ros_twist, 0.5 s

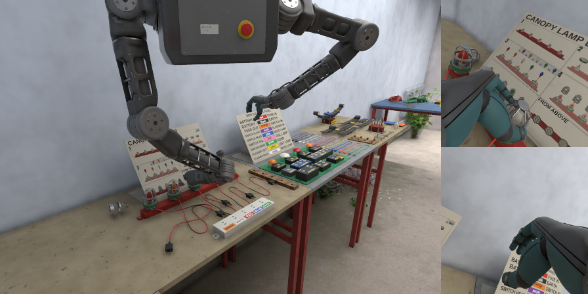R 318 -272 326, 57 10 -82, 80 15 58, 42, tips 15 18 124, 24 75 126, 6 75 125, -10 40 66. L 222 50 86, 84 -9 -54, -10 -99 1, 29, tips 14 -16 124, 14 -76 125, 6 -45 63, -11 -43 55. Base. Camera -821 251 588, 90 -28 -32, -31 -95 -2

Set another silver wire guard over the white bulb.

right_twist: {linear: {x: 0.000, y: 0.000, z: 0.000}, angular: {x: 0.00, y: 0.00, z: 0.00}}
right_gripper: {position: 0.042}
right_thumb: {thumb_x: 0.000, thumb_y: 0.000, thumb_z: 0.000}
right_index: {index_x: 0.000, index_y: 0.000, index_z: 0.000}
right_middle: {middle_x: 0.000, middle_y: 0.000, middle_z: 0.000}
right_ring: {ring_x: 0.000, ring_y: 0.000, ring_z: 0.000}
left_twist: {linear: {x: 0.000, y: 0.000, z: 0.000}, angular: {x: 0.00, y: 0.00, z: 0.00}}
left_gripper: {position: 0.040}
left_thumb: {thumb_x: -0.002, thumb_y: 0.058, thumb_z: 0.007}
left_index: {index_x: -0.006, index_y: -0.058, index_z: 0.008}
left_middle: {middle_x: 0.000, middle_y: 0.001, middle_z: 0.005}
left_ring: {ring_x: 0.000, ring_y: 0.002, ring_z: 0.005}
cmd_vel: {linear: {x: 0.000, y: 0.000}, angular: {z: 0.000}}
